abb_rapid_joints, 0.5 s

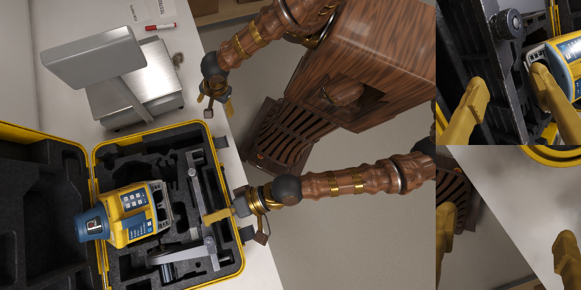R joints 154 -11 -33 127 37 -41 -56, 338 -359 118, 0 0 -100, 0 -100 0, 100. L joints 114 -14 52 57 -86 -19 134, 648 -193 173, 65 -53 -55, 38 -39 84, 44. Torso joints 294. Camera 610 -215 760, -23 -11 -97, -47 88 2
T_ROB_R: MoveAbsJ [154.1,-11.2,-33.3,127.0,36.7,-41.4,-56.3], vmax, fine, tool0;
T_ROB_R: g_MoveTo 100.0;
T_ROB_L: MoveAbsJ [114.2,-13.6,51.5,57.1,-85.8,-19.2,134.4], vmax, fine, tool0;
T_ROB_L: g_MoveTo 44.4;
Set_torso [294.4];

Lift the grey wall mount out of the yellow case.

T_ROB_L: MoveAbsJ [103.2,-18.8,57.6,39.0,-78.6,-22.8,115.5], vmax, fine, tool0;
